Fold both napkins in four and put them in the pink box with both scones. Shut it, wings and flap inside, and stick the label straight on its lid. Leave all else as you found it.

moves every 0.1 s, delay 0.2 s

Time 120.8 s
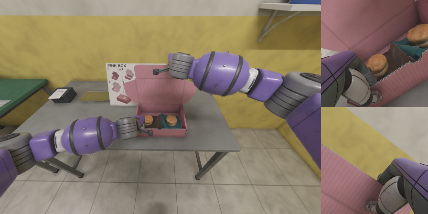C545 R513566381500585553501447585006t515532624i521555626m504552625r487552622e580540298 L475628333500600505499505400001t515463625i521447626m504447625r487448622e406569276 E500545

Ri499492497
hold
Lt502478491m500507497
hold
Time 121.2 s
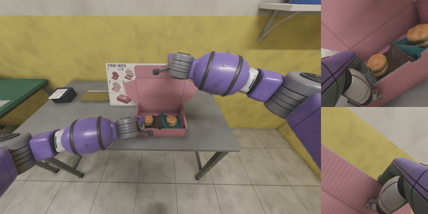C545 R513566381500585552501448585000t515535624i520550625m504551623r487551622e580540298 L475629333500600505498505400000t515460624i521448624m505448625r487448622e406569276 E500545

Lr502506497
hold
R500500497505500500500 L499501500
R500502492512500500500 L499503500
R501504488517501499500 L500504500
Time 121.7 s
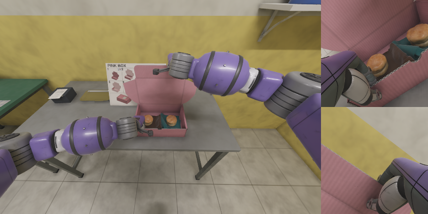C545 R513566381500585553501447585000t515536624i520550625m504551623r487551622e580540298 L475629333500600505498505400000t515460624i521448624m504448626r488448622e406569276 E500545

R501505488519501499500 Li499508497r500504498
R501507489520500500500e505519493
R501509489520500500500e503519493
R501511490519500500500e500521494
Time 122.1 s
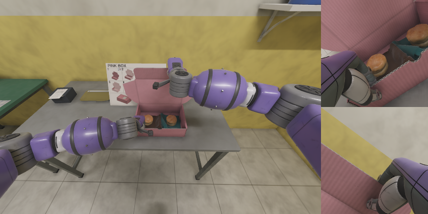C545 R513566377501570571500429570000t515535624i520550625m504551623r487551622e583547296 L475629334500600506498506400000t515460624i521448624m504448626r487448622e406570276 E500545

R501514492519501500500e498523494
R501516493520501499500r501493497e495524495
R501518494519500499500e493523495
R501519496519500500500e491522496
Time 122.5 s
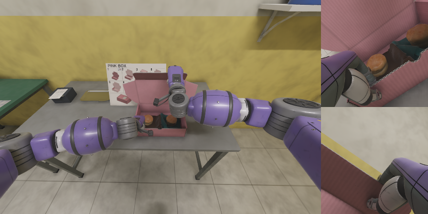C545 R513569373501548588501412548000t515537624i520551625m504552623r487552623e583554294 L475629334501600506498506400000t515460624i520447625m504448626r487448622e406570276 E500545

R501520497519500500500t502517493i500490495m500495498r503490495e487521497 Lr501506497
R501521499518501500500
R501521500517501500500
R500521501518500500500
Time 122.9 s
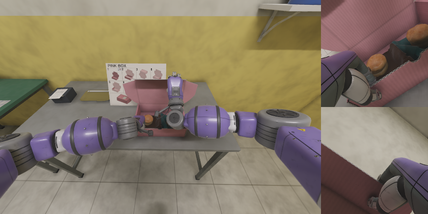C545 R513573370501521598500402521000t515539623i521552625m504553624r487552623e580563292 L475629334500600506498506400000t515460624i520447625m504448626r487448622e406570276 E500545

R500521502518500500500t501515494m501495498r501492496
R500517502513500500500
R500510502506500500500
hold
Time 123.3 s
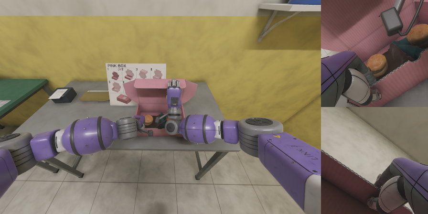C545 R513578370501494600499400494000t516539623i521552625m504552624r488551622e571571291 L475629334500600506498506400000t515460624i520447625m504448626r487448622e406570276 E500545

hold
R500500500493500501500t501513495i499493497m500497498r501495498 L499503500t502483494i500506498m500505498r501504498
R500495499487500501500t500504498i500498499m500499499r500498499 L499502500t501494498i500502499m500502499r500501499
R500491498485500501500t500499500i500501500m500501500r500501500e520486501 Lt500501500i500499500m500499500r500499500
